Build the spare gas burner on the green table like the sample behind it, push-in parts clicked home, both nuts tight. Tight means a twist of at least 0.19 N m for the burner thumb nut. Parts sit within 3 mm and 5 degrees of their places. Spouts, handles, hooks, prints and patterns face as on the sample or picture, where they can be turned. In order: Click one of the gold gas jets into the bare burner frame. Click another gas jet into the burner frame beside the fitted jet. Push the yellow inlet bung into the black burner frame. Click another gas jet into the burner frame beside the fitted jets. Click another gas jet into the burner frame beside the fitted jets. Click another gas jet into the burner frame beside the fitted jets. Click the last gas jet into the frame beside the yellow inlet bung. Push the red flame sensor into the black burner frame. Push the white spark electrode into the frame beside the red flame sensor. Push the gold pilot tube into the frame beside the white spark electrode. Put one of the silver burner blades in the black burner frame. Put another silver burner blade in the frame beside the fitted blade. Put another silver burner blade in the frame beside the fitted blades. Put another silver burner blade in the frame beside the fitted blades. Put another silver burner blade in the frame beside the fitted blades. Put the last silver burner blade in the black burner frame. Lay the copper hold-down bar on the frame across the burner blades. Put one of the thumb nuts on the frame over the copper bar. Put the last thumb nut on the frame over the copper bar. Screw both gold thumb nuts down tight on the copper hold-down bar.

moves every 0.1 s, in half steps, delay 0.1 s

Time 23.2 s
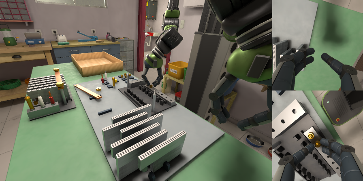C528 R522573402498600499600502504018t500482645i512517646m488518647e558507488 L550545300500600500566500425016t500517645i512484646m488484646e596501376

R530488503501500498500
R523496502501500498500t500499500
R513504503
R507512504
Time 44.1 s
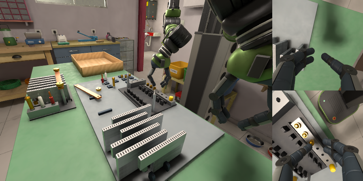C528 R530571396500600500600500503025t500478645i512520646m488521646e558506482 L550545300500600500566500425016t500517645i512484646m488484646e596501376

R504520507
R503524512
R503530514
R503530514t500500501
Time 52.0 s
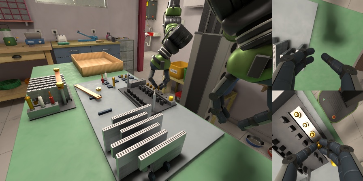C528 R528571390502600501600498503004t500491645i512512646m488511646e557505475 L550545300500600500566500425016t500517645i512484646m488484646e596501377

R499510502499500494500
R497514503499500494500
R499512502
R499510502
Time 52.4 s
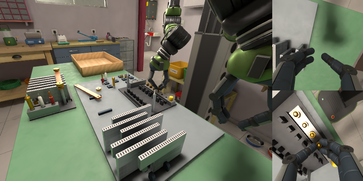C528 R528572390505600500600495503004t500491645i512512646m488511646e557505475 L550545300500600500566500425016t500517645i512484646m488484646e596501376

R501510504
hold
hold
R500500502
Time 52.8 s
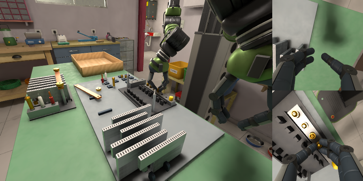C528 R528574390505600500600495504004t500491645i512512646m488511646e557505475 L550545300500600500566500425016t500517645i512484646m488484646e596501376

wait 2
R500502502t500504498i500496498m500495498
R500504502t500501499i500498499m500498499
Rt500499500i500501500m500501500
Rt500498500i500502500m500502500
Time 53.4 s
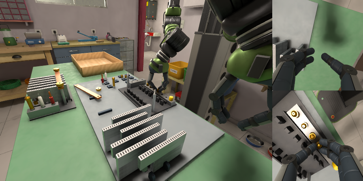C528 R528575390505600500600495503005t500490645i512512646m488511646e557505475 L550545300500600500566500425016t500517645i512484646m488484646e596501376

R505492503500500502500t500497500i500504500m500504500
R509484504t500496500i500505500m500505500
R519478503499500504500t500491500i500509500m500509500
R526478506500500506500i500505500m500506500
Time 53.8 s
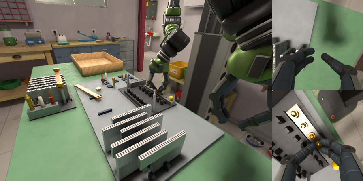C528 R529573390504600500600496504013t500486645i512517646m488515646e557505475 L550545300500600500566500425016t500517645i512484646m488484646e596501376

R530482505500500506500i500502500
R530488505500500506500
R524496504
R516504504
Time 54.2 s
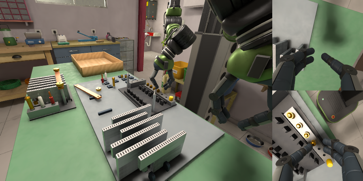C528 R533571390501600500600499504024t500479645i512520646m488520646e558505476 L550545300500600500566500425016t500517645i512484646m488484646e596501376

R508514506
R502520508
R501524510
R502530514
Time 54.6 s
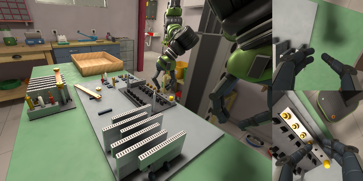C528 R534572390500600500600500503024t500479645i512520646m488520646e559505477 L550545300500600500566500425016t500517645i512484646m488484646e596501376

hold
R503526514t500498502
R504514509t500497503
R503504505
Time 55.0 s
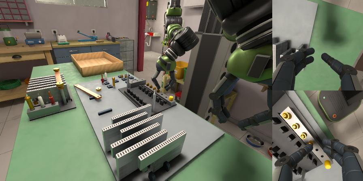C528 R534572390498600498600502504023t500480643i512520646m488520646e559505477 L550545300500600500566500425016t500517645i512484646m488484646e596501376

R503502503t500497504
hold
R501504504
Rt500497502
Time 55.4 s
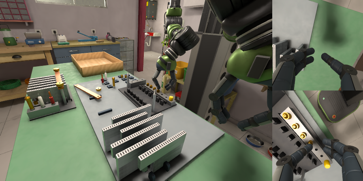C528 R534572390499600500600501504024t500479646i512520646m488520646e559506477 L550545300500600500566500425016t500517645i512484646m488484646e596501376

hold
Rt500497501
R501504504
R500500502t500497500
R491492513501504498500
R474486529501512498500
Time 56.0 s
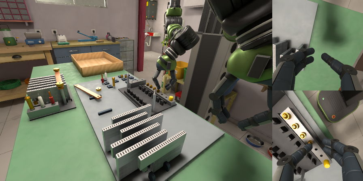C528 R535571390499600500600501503024t500479647i512520646m488520646e559506477 L550545300500600500566500425016t500517645i512484646m488484646e596501376

R456484553500522500500t500500499
R439488569500534500500t500502499
R433496579500542500500
R433500577500546500500
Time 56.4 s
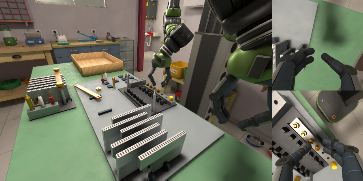C528 R529569397500600500600500493026t500477646i512520646m488520646e558506481 L550545300500600500566500425016t500517645i512484646m488484646e596501376

R437502576500546500500
R440504571500544502500
R443504568500544502500
R445504566500546502500
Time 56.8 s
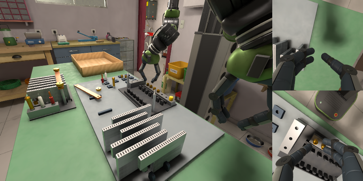C528 R517570410501600500594499467025t500478646i512520646m488520646e558507487 L550545300500600500566500425016t500517645i512484646m488484646e596501376

R445502566500546500500
R444502564500546500500
R444504564500546500500
R444504564500546502500
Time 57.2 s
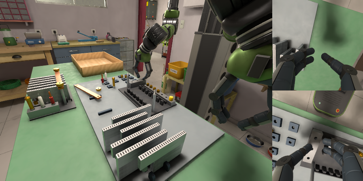C528 R508570420500600500582499443025t500478646i512520646m488520646e558507489 L550545300500600500566500425016t500517645i512484646m488484646e596501376

R443504568502546501500
R441504569502546501500
R436504574502546500500
R433506577500546500500
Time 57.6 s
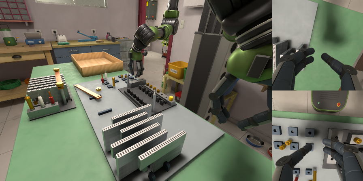C528 R498571432500600500564500423025t500478646i512520646m488520646e557507490 L550545300500600500566500425016t500517645i512484646m488484646e596501376

R433508579500542500500
R438514574500534502500
R452514556500524502500
R474510534
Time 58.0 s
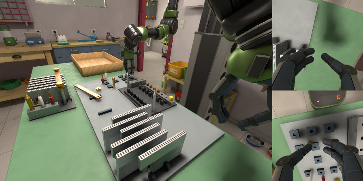C528 R487573444501600500543499410025t500478646i512520646m488520646e555507489 L550545300500600500566500425016t500517645i512484646m488484646e596501376

hold
hold
hold
R502508501
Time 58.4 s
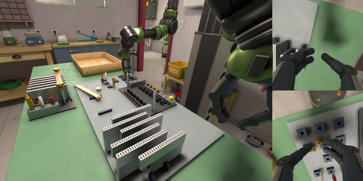C528 R484574448500600500538500407025t500478646i512520646m488520646e555507489 L550545300500600500566500425016t500517645i512484646m488484646e596501376

R502518501
R500524502
R500524500
R500520500
